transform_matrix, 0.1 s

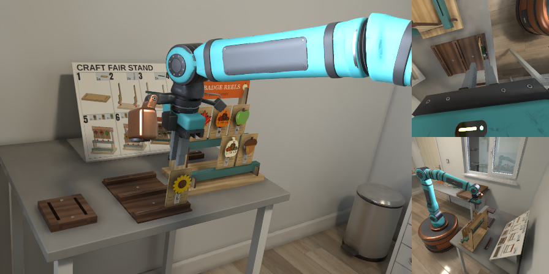R 555 374 145, 6 2 -100, -93 -37 -7, 18. Camera -310 552 518, 91 -25 -33, -22 -97 13
matrix: 0.371 -0.927 0.064 0.555 -0.929 -0.371 0.016 0.374 0.009 -0.065 -0.998 0.145; gripper: 0.018

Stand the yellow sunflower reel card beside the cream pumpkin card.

matrix: 0.370 -0.927 0.066 0.545 -0.929 -0.369 0.025 0.384 0.001 -0.070 -0.998 0.121
